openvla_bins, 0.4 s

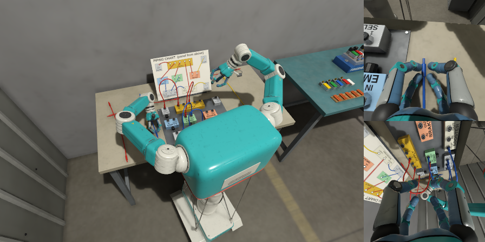R 189 -226 1144, -54 54 65, -58 33 -75, 39, tips 0 -26 123, 27 0 123, 0 26 123, -26 0 123. L -165 64 1275, 22 96 17, -47 26 -84, 20, tips 0 18 121, 15 0 120, 0 -15 120, -15 0 120. Base. Camera 1075, 1 -62 -79

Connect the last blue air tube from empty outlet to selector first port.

128 128 128 128 128 128 80 128 128 128 128 128 128 128 128 128 128 128 128 129 137 136 128 128 128 73 128 128 128 128 128 128 128 126 129 126 128 129 128 128 128
